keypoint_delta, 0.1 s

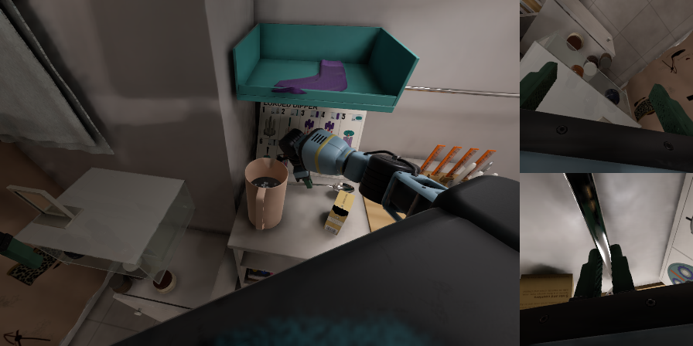R 195 596 533, 41 91 -7, 19 -1 98, 12. L -454 361 118, 0 100 0, -93 0 -37, 110. Base. Camera 642, 0 71 70, 100 0 0

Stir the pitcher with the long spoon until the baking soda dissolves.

R500500500502499511498500488 L500500500 B500500500
